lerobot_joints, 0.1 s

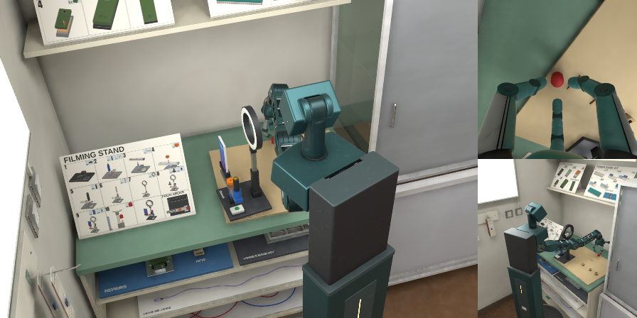R joints 31 70 36 11 -67 164, 655 -328 68, 0 -1 -100, -96 27 0, 41, tips 0 -29 153, 25 15 153, -25 14 153. Torso joints 511. Base. Camera -764 691 1375, 66 -39 -64, -56 -83 -7
{"j1.pos": 31.2, "j2.pos": 69.8, "j3.pos": 36.3, "j4.pos": 10.5, "j5.pos": -67.4, "j6.pos": 163.6, "grip.pos": 28, "thumb_x.pos": 0.0, "thumb_y.pos": -29.1, "thumb_z.pos": 152.8, "index_x.pos": 25.1, "index_y.pos": 14.5, "index_z.pos": 152.8, "middle_x.pos": -25.0, "middle_y.pos": 14.4, "middle_z.pos": 152.8, "t1.pos": 511.2, "forward.pos": 0.0, "left.pos": 0.0, "turn_left.pos": 0.0}

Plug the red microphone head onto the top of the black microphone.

{"j1.pos": 31.3, "j2.pos": 69.7, "j3.pos": 35.7, "j4.pos": 10.7, "j5.pos": -66.7, "j6.pos": 163.4, "grip.pos": 28, "thumb_x.pos": 0.0, "thumb_y.pos": -29.1, "thumb_z.pos": 152.7, "index_x.pos": 25.2, "index_y.pos": 14.7, "index_z.pos": 152.7, "middle_x.pos": -25.0, "middle_y.pos": 14.6, "middle_z.pos": 152.8, "t1.pos": 511.2, "forward.pos": 0.0, "left.pos": 0.0, "turn_left.pos": 0.0}
